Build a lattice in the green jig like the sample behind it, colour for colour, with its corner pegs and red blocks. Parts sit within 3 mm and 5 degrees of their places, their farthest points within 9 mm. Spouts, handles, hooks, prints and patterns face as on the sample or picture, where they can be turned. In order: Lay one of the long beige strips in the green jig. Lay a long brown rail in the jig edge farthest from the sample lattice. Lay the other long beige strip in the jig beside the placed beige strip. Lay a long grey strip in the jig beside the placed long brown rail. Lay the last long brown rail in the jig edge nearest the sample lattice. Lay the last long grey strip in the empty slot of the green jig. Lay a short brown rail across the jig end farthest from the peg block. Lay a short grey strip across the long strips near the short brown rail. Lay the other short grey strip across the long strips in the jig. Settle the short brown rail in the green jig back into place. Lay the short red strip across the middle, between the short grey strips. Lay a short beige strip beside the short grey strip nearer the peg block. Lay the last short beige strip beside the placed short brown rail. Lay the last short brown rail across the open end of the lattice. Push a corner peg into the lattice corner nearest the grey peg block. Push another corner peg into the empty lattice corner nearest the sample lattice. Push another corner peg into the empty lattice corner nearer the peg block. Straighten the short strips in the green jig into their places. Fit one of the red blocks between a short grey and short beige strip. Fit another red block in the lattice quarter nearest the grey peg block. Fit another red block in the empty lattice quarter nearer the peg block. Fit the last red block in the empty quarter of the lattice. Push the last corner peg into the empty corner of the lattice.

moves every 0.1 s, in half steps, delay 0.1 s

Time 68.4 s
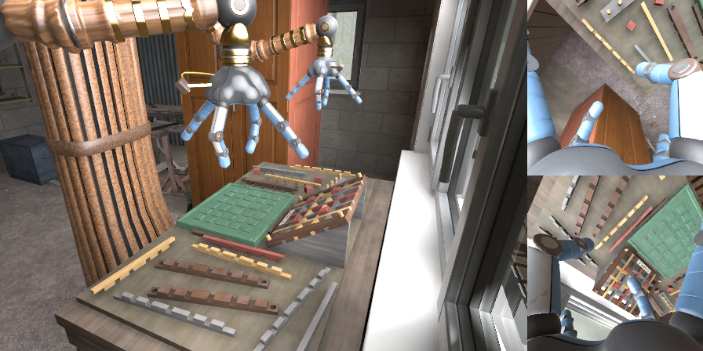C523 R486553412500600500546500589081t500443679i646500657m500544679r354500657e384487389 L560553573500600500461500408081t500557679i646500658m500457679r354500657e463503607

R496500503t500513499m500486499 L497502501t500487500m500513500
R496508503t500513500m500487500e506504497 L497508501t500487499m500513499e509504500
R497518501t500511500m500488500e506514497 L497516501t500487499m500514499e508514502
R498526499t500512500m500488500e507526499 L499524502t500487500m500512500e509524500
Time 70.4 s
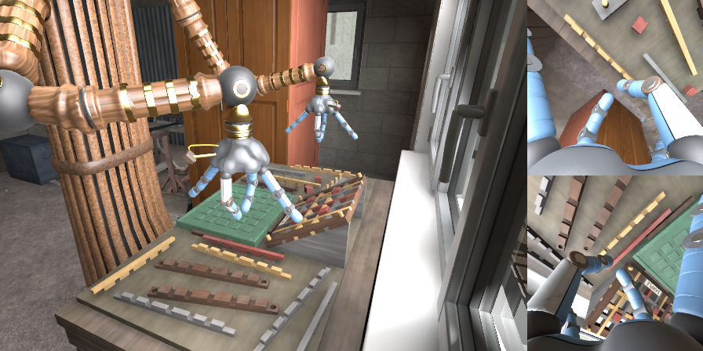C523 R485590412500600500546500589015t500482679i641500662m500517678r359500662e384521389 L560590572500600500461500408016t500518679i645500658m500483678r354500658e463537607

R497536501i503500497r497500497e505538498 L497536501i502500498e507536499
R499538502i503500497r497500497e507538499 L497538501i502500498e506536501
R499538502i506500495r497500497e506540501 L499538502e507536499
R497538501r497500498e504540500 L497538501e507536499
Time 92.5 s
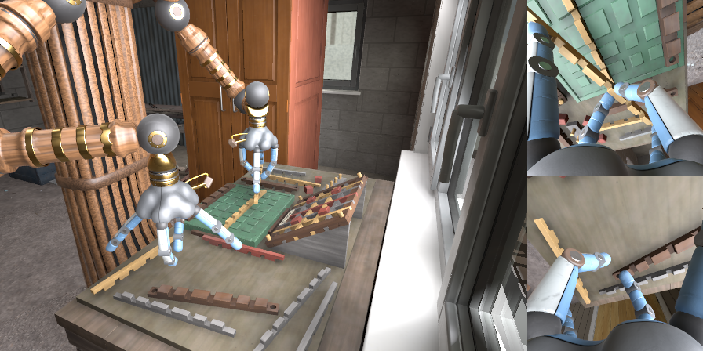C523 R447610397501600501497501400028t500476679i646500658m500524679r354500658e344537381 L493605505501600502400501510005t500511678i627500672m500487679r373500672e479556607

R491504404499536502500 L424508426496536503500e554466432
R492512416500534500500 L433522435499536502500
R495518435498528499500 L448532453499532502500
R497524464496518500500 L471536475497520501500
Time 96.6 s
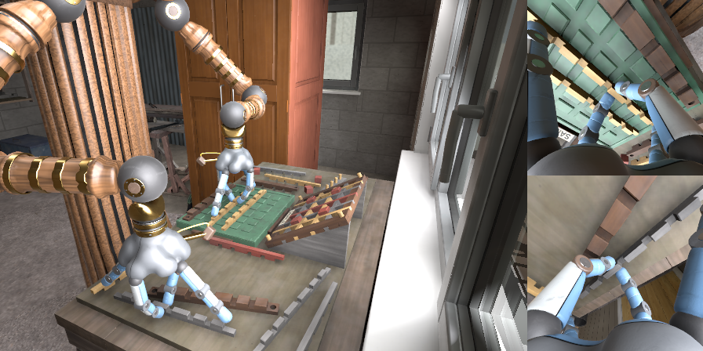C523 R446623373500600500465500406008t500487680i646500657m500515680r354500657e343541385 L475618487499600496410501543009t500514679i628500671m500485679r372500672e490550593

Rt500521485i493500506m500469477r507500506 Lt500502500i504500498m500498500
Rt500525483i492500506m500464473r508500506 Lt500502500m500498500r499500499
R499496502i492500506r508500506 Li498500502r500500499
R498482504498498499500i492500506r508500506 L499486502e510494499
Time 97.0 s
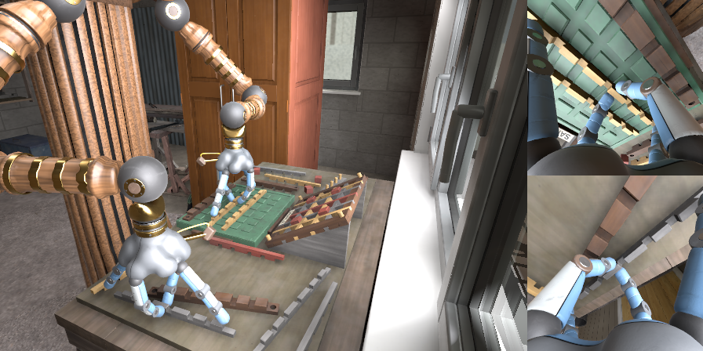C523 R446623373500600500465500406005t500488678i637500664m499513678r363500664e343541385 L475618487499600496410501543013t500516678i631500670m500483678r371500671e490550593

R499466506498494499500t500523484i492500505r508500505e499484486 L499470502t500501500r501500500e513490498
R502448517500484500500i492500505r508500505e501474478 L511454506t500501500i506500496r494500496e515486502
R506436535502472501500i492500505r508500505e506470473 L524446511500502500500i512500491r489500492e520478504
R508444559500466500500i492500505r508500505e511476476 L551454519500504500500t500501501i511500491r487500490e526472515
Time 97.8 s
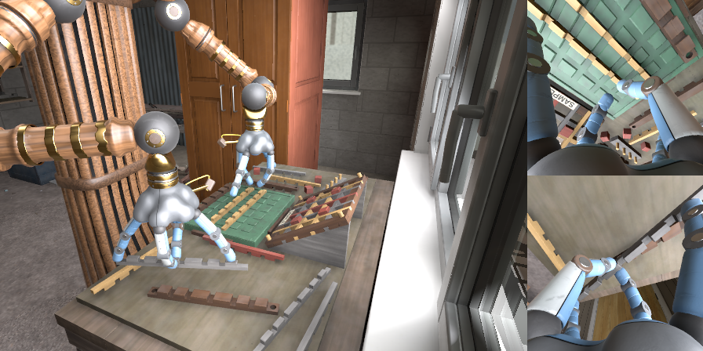C523 R450607397501600499505499400005t500488678i625500672m499513678r375500673e347534378 L497605494498600497412500547016t500518679i639500664m500482678r355500658e499540601

R515500609500462500500e549510495 L602498534501504498500i505500496e519468524
R515498609502464501500e557512495 L600498535501506498500i505500495e518468521
R514498611502464501500r508500504e564512496 L601498536501506498500i504500496e518468517
R514498611502462501500 L602500534501504498500i505500496e518470512
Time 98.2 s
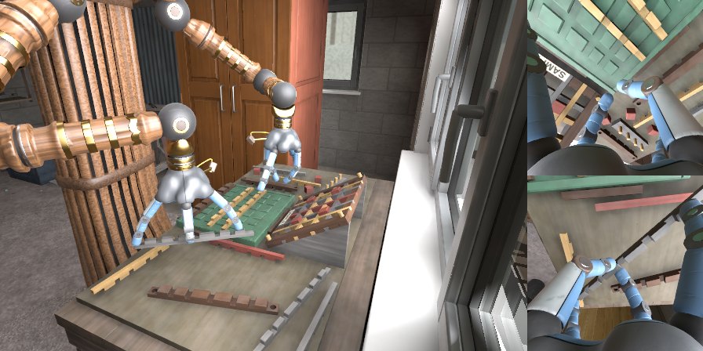C523 R453607418500600499530499405005t500488678i624500672m499513678r376500673e355536377 L517605500498600498414500550016t500518679i642500661m500482678r354500658e502534605

R515500609502462501500 L602498534501504498500i505500496e518470508
R515500609500462500500 L602498534501504498500i504500496e519470503
R515498609501462498500 L601498536501504498500e519470499
R514498611503464499500 L600498535501506498500i502500498e519472495
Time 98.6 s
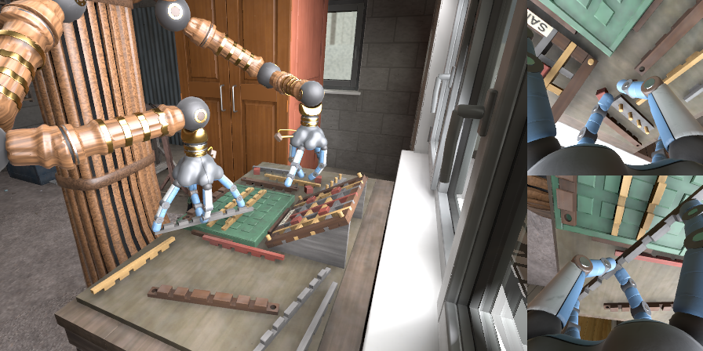C523 R457608445500600499559499419005t500488678i624500672m499513678r376500673e376540379 L543605509498600499416499554016t500518679i643500660m500482678r354500658e507526607

R515498609502464501500 L601498533499506497500i503500497e519474490
R515500609500462500500 L601498533499504497500i505500496e520474484
R516500607501462498500 L601498533501504498500e521474475
R513508601503464499500 L601500533502504496500i502500498e520474468
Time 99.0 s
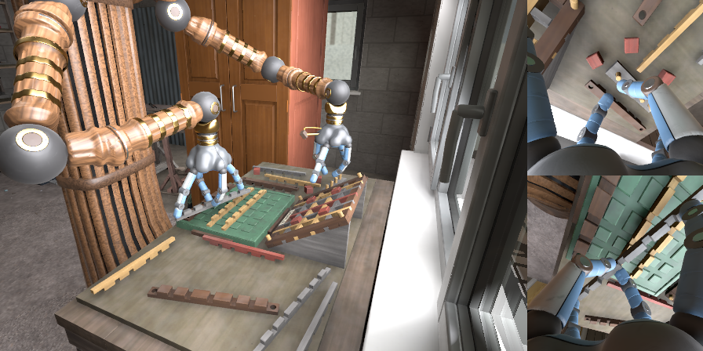C523 R460608466500600499577500437005t500488678i624500672m499513678r376500673e392544384 L563605515498600499418499557016t500518679i645500659m500482678r354500658e510522605

R511518588503466499500 L597508531502506496500e520478461
R507524561501474498500 L583524528e516486454
R503528531501486498500 L565538520500504496500
R499520511501494498500 L535542510500504496500
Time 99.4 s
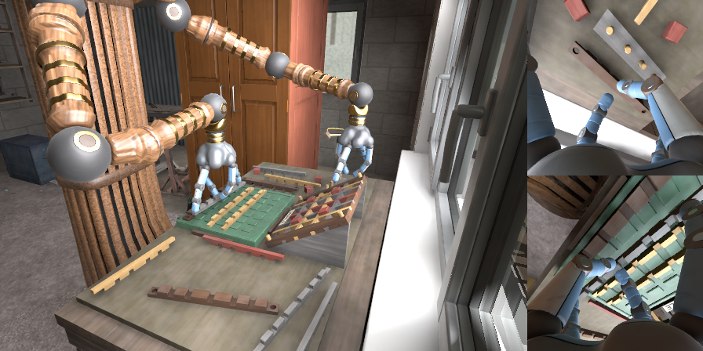C523 R462613483500600500590500456005t500488678i624500672m499513678r376500673e409548394 L585611522499600500420499560016t500518679i646500658m500482678r354500658e514517596

L511540504
L500524500
L496508500
L496500500
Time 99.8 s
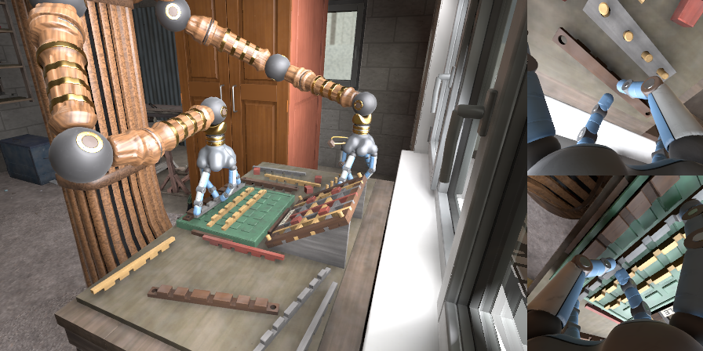C523 R462614484501600500590499457005t500488678i624500672m499513678r376500673e409548394 L587616523500600500421500561016t500518679i646500658m500482678r354500658e514519593

hold
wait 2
R498500499
R497500496
hold
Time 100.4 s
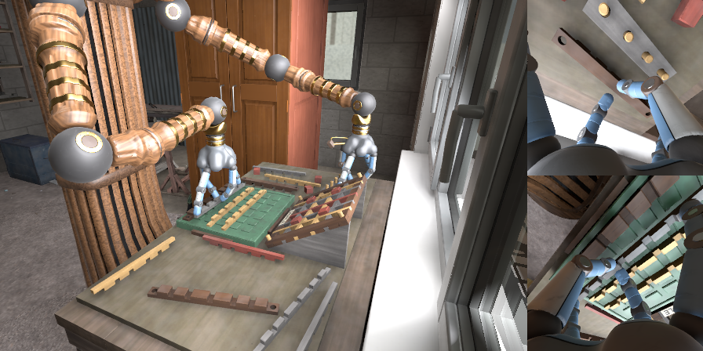C523 R462614483501600500590500457005t500488678i624500672m499513678r376500673e408548394 L587617523500600500421500561016t500518679i646500658m500482678r354500658e513519593

hold
hold
R501498503504498500500
R502500501507496499500
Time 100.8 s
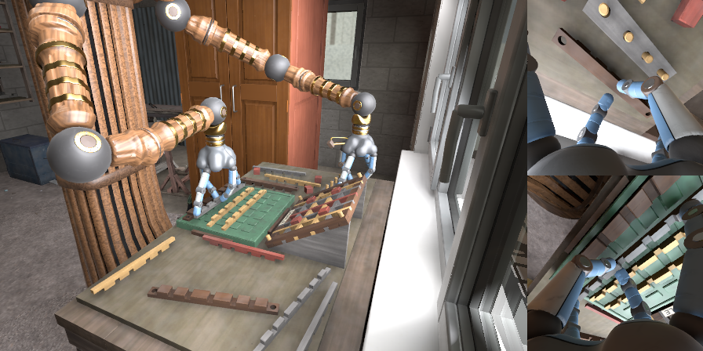C523 R462614483501600500590499457005t500488678i624500672m499513678r376500673e408548394 L587617523500600500421500561016t500518679i646500658m500482678r354500658e513519593

R500504500
R498510499503500499500
R497512501502500501500
R497512501
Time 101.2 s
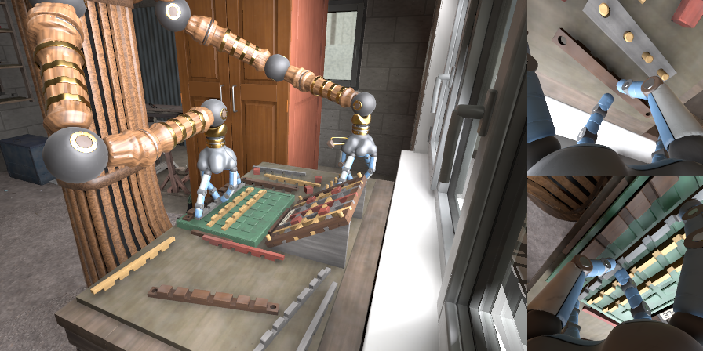C523 R463615483501600504591501458005t500488678i624500672m499513678r376500673e407547393 L587617523500600500421500561016t500518679i646500658m500482678r354500658e513519593

R499512502
R498512499
hold
hold
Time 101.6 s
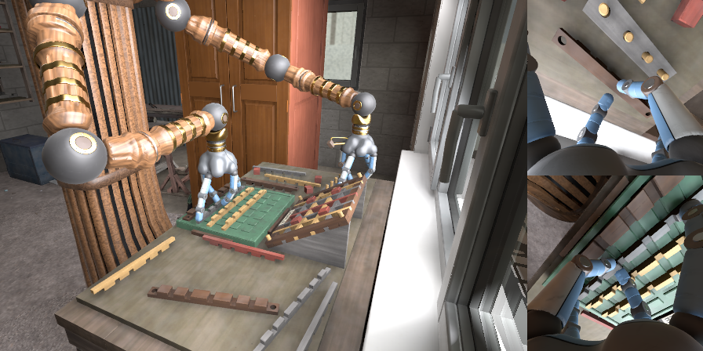C523 R463618483500600504591502458005t500488678i624500672m499513678r376500673e406548393 L587617523500600500421500561016t500518679i646500658m500482678r354500658e513519593

Rt500518488i495500503m501473481r506500503
Rt500506497i498500501m500490495r502500501
Rt500499500i499500500m500501500r500500501
Rt500499500i499500500m500501500r501500500
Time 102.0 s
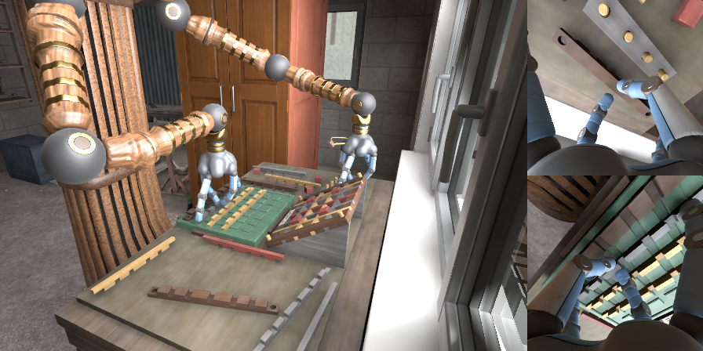C523 R463618483500600504591501458007t500486679i624500672m499514679r376500673e406548393 L587617523500600500421500561016t500518679i646500658m500482678r354500658e513519593

Rt500499499m500502499r501500500
Rt500498499m500502499r500500499
Ri500500501r501500500
Rr501500501
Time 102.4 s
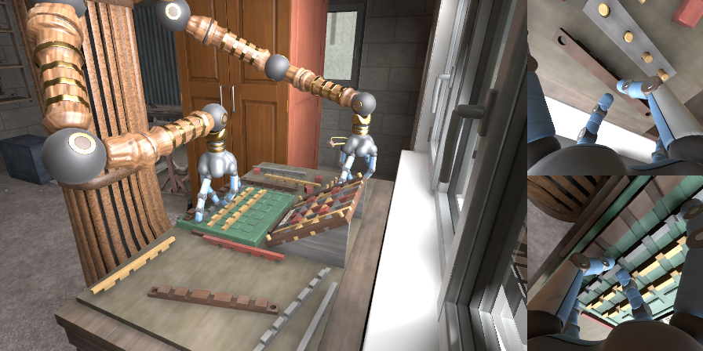C523 R463618483500600504591501458012t500484678i625500672m499516678r376500672e406548393 L587617523500600500421500561016t500518679i646500658m500482678r354500658e513519593

R499498502i499500501
R499486502
R498472499
R498466487500506500500i507500496m500501500r493500496
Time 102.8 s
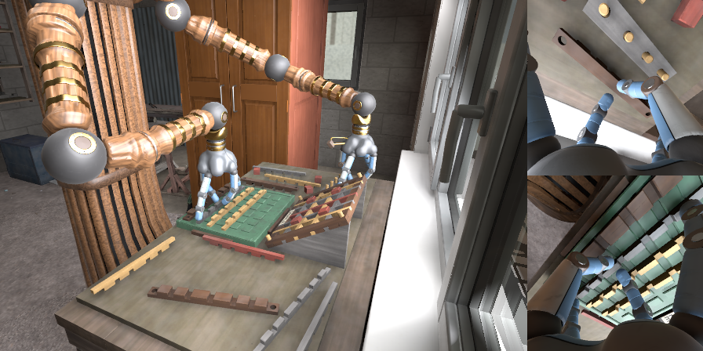C523 R463616483500600504591501458013t500484678i624500673m499516678r377500673e406548393 L587617523500600500421500561016t500518679i646500658m500482678r354500658e513519593

R498470474500512500500t500499501i514500491m500501501r485500491
R499478447498522499500i515500490r484500489
R500486422498532499500i513500491r487500490
R499492406499538502500i509500493m501500500r492500493e435484464
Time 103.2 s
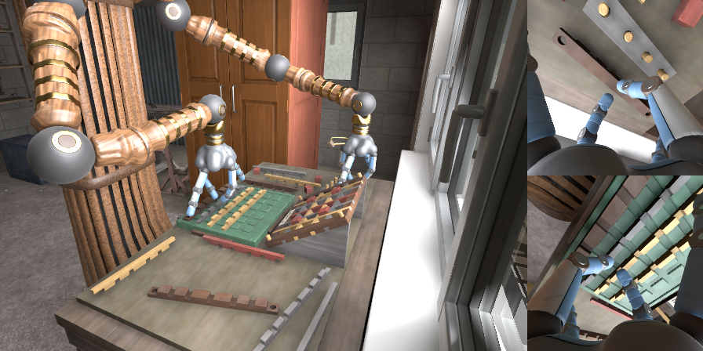C523 R463610472501600504583501444015t500483679i640500662m499518679r360500663e398546388 L587617523500600500421500561016t500518679i646500658m500482678r354500658e513519593

R499496399499538502500r494500495e434482466
R500498397497536501500t500499500e433484472
R500500397497536501500i501500499e435486478
R500500397497538501500i501500499e439486482
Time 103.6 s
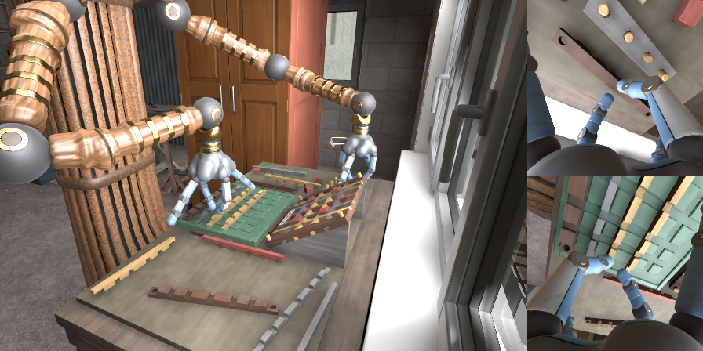C523 R463610453501600503566501425015t500482679i645500658m500517679r354500658e386543382 L587617523500600500421500561016t500518679i646500658m500482678r354500658e513519593

R500498397497538501500e445490488
R501498400497536501500e450492491
R501500400499536502500e456494494
R502500398499536502500e462492495
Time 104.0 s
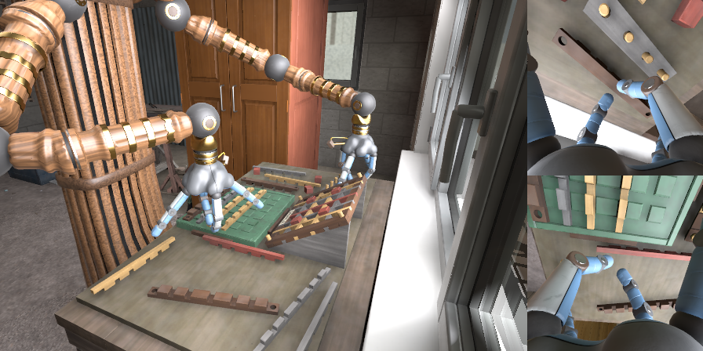C523 R464610430501600502542501409016t500482679i646500658m500517679r354500658e372540379 L587617523500600500421500561016t500518679i646500658m500482678r354500658e513519593

R502498398497536501500e468494496
R499498399497538501500e473496499
R499498399497538501500e480496498
R502498398497536501500e487496499
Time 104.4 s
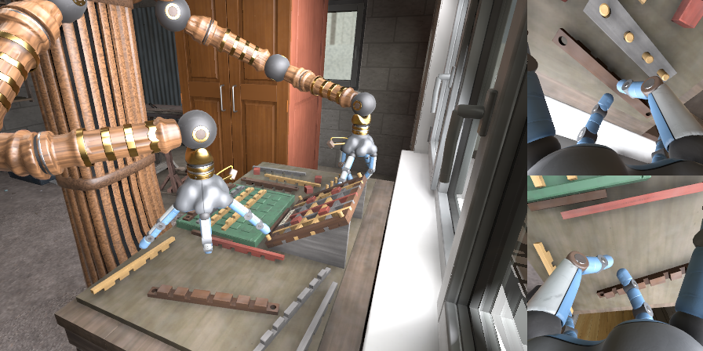C523 R464610407500600501515501401016t500482679i646500658m500517679r354500658e364539379 L587617523500600500421500561016t500518679i646500658m500482678r354500658e513519593

R502502401498536499500e494498499
R500510413498534499500e497502501
R498518428497530501500e503506504
R499524456497520501500e508508507
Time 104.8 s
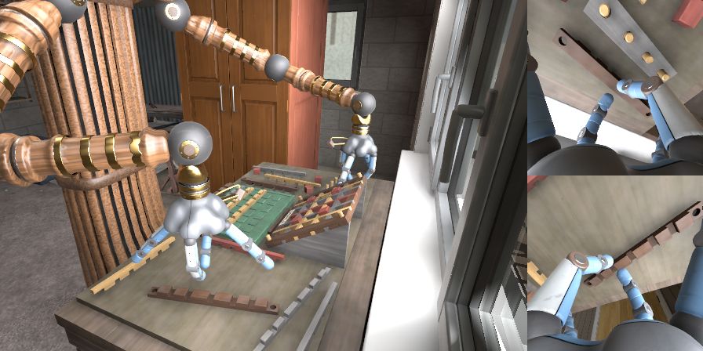C523 R465612386500600501488501401016t500482679i646500658m500517679r354500658e360539379 L587617523500600500421500561016t500518679i646500658m500482678r354500658e513519593

R501526482498510499500e508508507
R499516497e507506504
hold
hold
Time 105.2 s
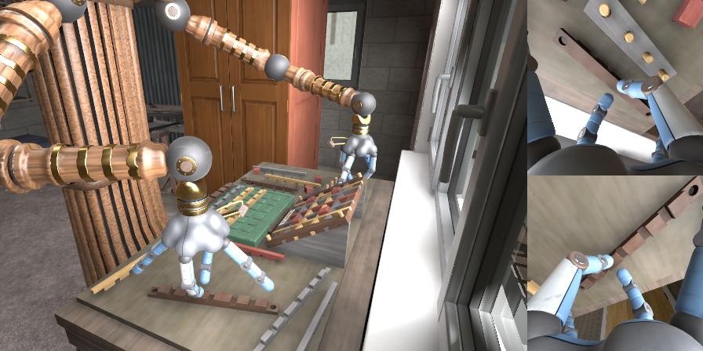C523 R465617381500600501481501402016t500482679i646500658m500517679r354500658e361540380 L587617523500600500421500561016t500518679i646500658m500482678r354500658e513519593

hold
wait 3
R500496504
hold
hold
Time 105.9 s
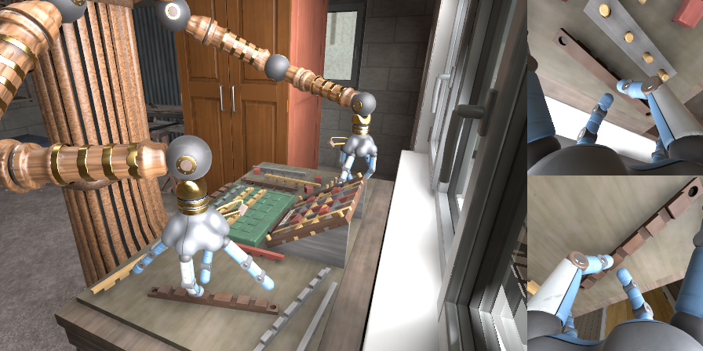C523 R465616381500600500481500402016t500482679i646500658m500517679r354500658e360540380 L587617523500600500421500561016t500518679i646500658m500482678r354500658e513519593

hold
Rt500495500m500506500
Rt500494500
hold
Rm500503500
R501502503
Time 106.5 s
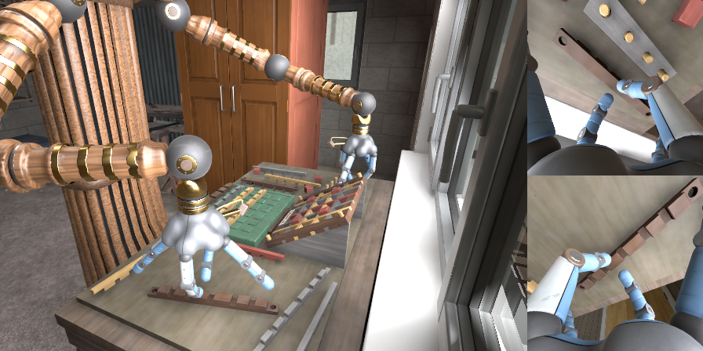C523 R465616382500600500481500402026t500476679i646500658m500523679r354500658e360540380 L587617523500600500421500561016t500518679i646500658m500482678r354500658e513519593

R504510502
R504518500
R502520501
R499520502
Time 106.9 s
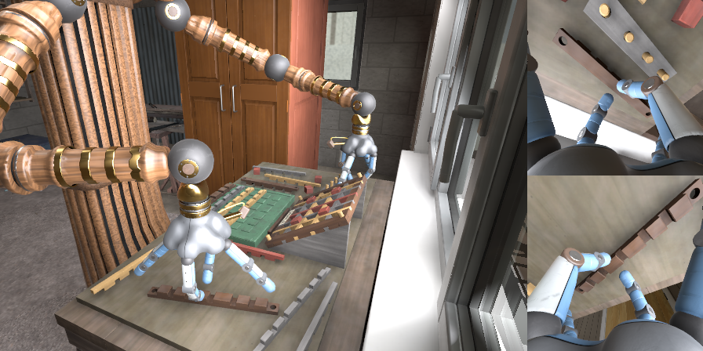C523 R466619381500600500481500402028t500476679i646500658m500524679r354500658e361541381 L587617523500600500421500561016t500518679i646500658m500482678r354500658e513519593

R499520502
R499514502
hold
hold
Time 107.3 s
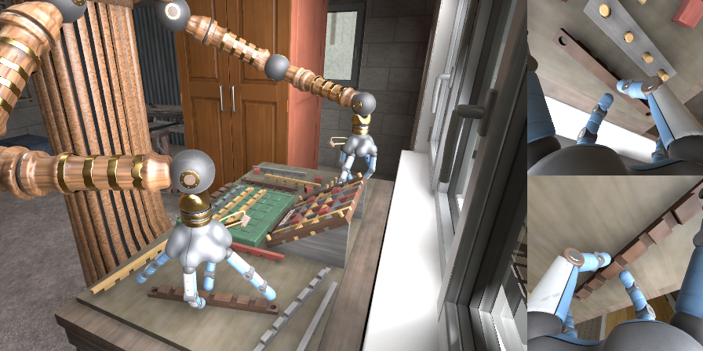C523 R466623381500600500481500402028t500476679i646500658m500524679r354500658e362543382 L587617523500600500421500561016t500518679i646500658m500482678r354500658e513519593

hold
Rt500505500m500495500
hold
Rt500505500m500495500
Rm500499500
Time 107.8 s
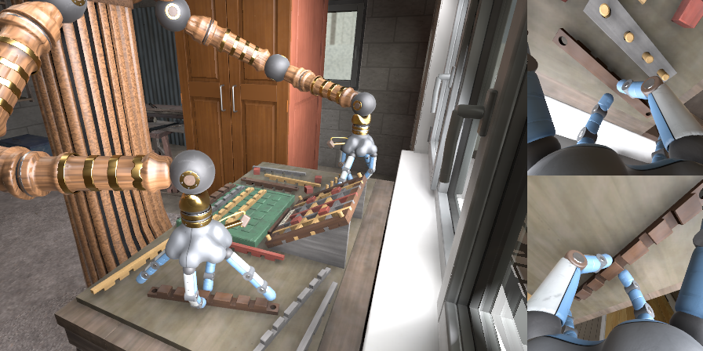C523 R466623381500600500481500402021t500480679i646500658m500521679r354500658e362543382 L587617523500600500421500561016t500518679i646500658m500482678r354500658e513519593

Rt500509495i497500502m500486493r503500502
Rt500518489i493500506m500473483r507500506
Rt500524483i492500506m500464474r508500506
Rt500523484i492500506r508500506
R498490504t500523485i492500506m500464475r508500506
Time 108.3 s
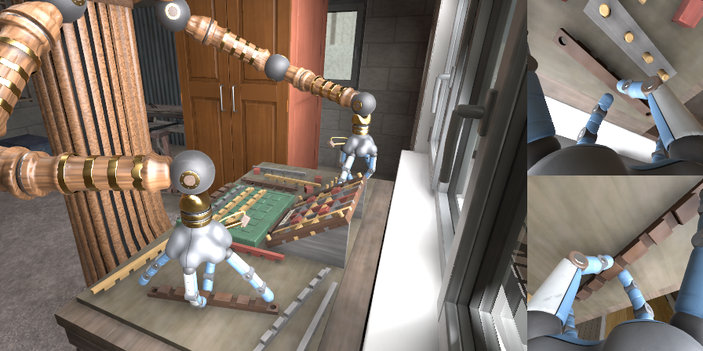C523 R466623381500600500481500402017t500483678i640500662m500519678r360500663e362543382 L587617523500600500421500561016t500518679i646500658m500482678r354500658e513519593

R498474504500498500500i492500505r508500505
R502450505500490500500i492500505r508500505e510476478
R503426511500478500500i492500505r508500505e513462468
R508414523500470500500i492500505r508500505e519458465
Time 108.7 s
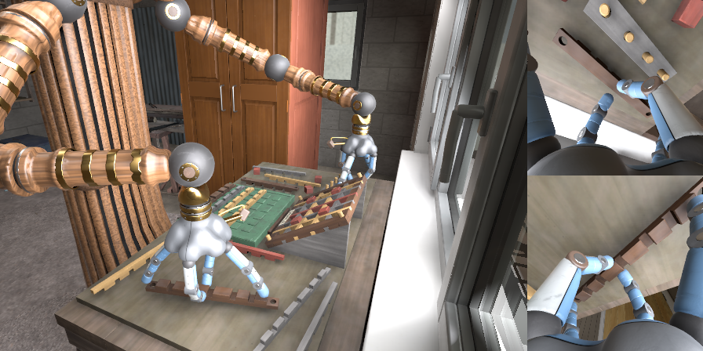C523 R466618382500600500484500401017t500483677i630500669m500519678r370500669e362540380 L587617523500600500421500561016t500518679i646500658m500482678r354500658e513519593

R514416537500468500500i491500505r509500505
R523432554500466500500i491500504r509500504
R529454568500466500500
R535474581501468503500i492500504r507500503e563488489
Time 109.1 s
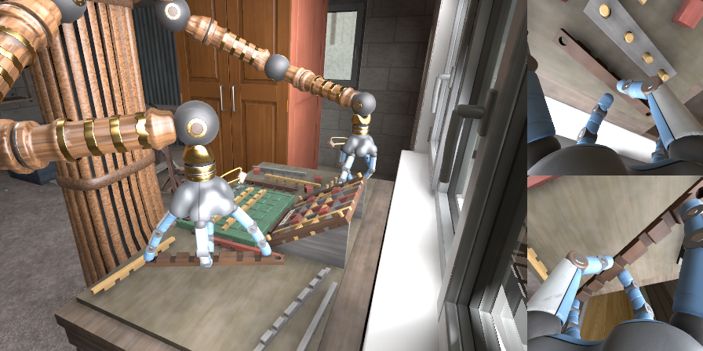C523 R470601389501600500509500400017t500482678i624500673m500519678r377500674e366533374 L587616523500600500421500561016t500518679i646500658m500482678r354500658e513519593

R538490592501468503500i494500503e574494495
R542498598500466500500e579500502
R542498601501466498500e580504508
R542496601501468498500e585502512
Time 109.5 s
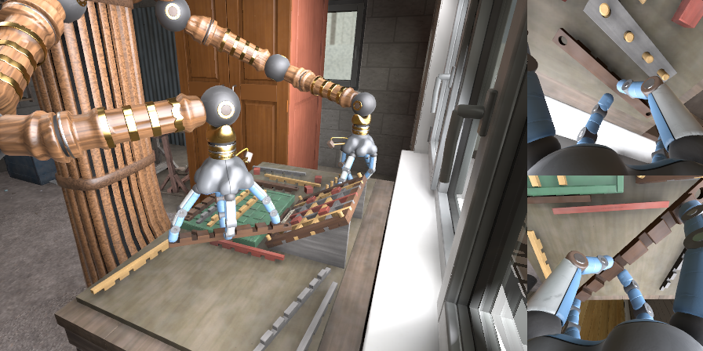C523 R479598411500600500537500407017t500482678i623500673m500519678r380500675e385532373 L587617523500600500421500561016t500518679i646500658m500482678r354500658e514519593

R542498601500468500500e589502517
R541498600500466500500e590502523
R541498600503466499500e590500527
R542498601503468499500e590498531
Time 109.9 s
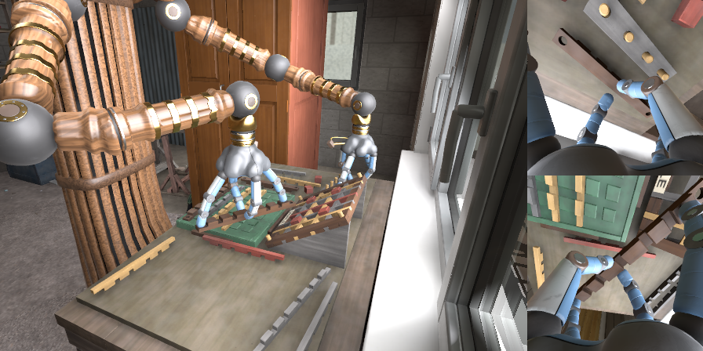C523 R489598433499600499559500419017t500482678i623500673m500519678r380500675e404532378 L587617523500600500421500561016t500518679i646500658m500482678r354500658e513519593

R541500600501468498500e592496537
R539508595501466498500e586498538
R537520587501466498500e577500543
R531538572501468498500e560506540
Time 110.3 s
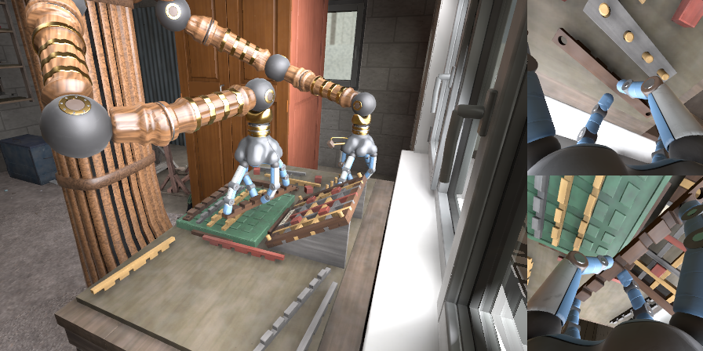C523 R497599452499600500576500435017t500482678i623500673m500519678r380500675e419531384 L587617523500600500421500561016t500518679i646500658m500482678r354500658e513519593

R519558552501468498500e539510533
R510562528503474499500e519512524
R503550511501484498500e506512515
R499532502501492498500e499508506
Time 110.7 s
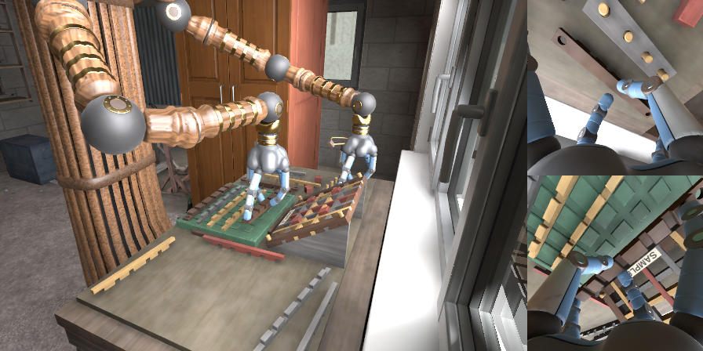C523 R502610464499600500589501454017t500482678i623500673m500519678r380500675e428532392 L587617523500600500421500561016t500518679i646500658m500482678r354500658e513519593

hold
hold
hold
hold
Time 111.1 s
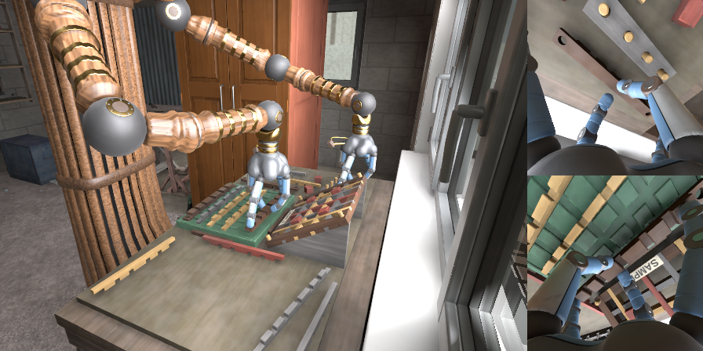C523 R502614465499600500590501457017t500482678i623500673m500519678r380500675e428533392 L587617523500600500421500561016t500518679i646500658m500482678r354500658e513519593

hold
R496498498
hold
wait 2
R498500499504500497500
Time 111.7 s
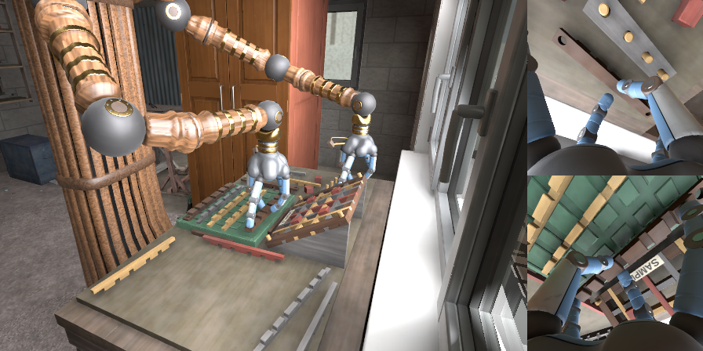C523 R502614464499600500590501457017t500482678i623500673m500519678r380500675e428533392 L587617523500600500421500561016t500518679i646500658m500482678r354500658e513519593

R500500500506500494500
R498504499505500496500
R496508498
R498512499
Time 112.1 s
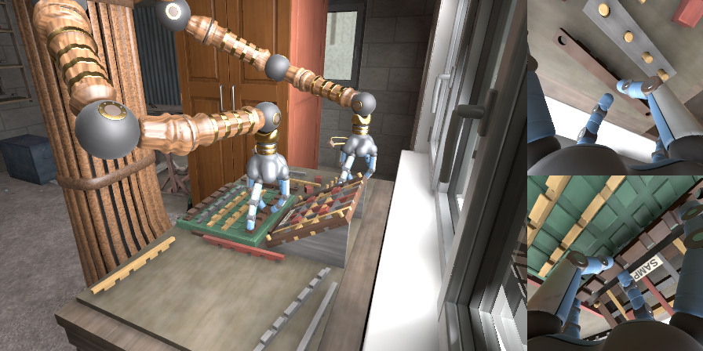C523 R502615464502600503590500457017t500482678i623500673m500519678r380500675e425535391 L587617523500600500421500561016t500518679i646500658m500482678r354500658e513519593

R500512500
R498512499
R497510501
Rm500464474
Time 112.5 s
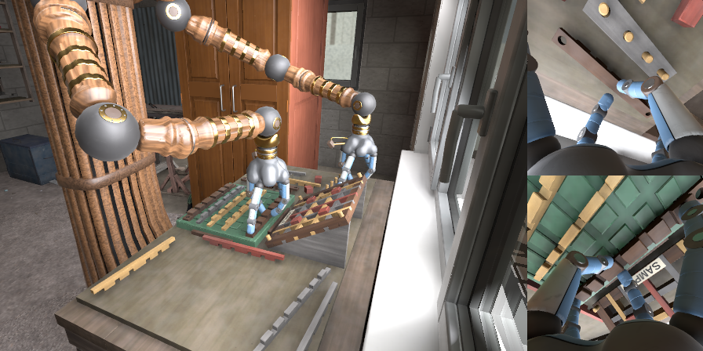C523 R502618464502600503590500457017t500482678i623500673m500519678r381500675e425536392 L587617523500600500421500561016t500518679i646500658m500482678r354500658e513519593

R498500499
R498500499
hold
Rt500518490i496500502m500472482r503500502
Rt500506497i498500501m500490495r501500501
Rt500499500i499500500m500501500r500500499
Ri499500500m500501500r500500499
Rt500499499i500500501m500501499
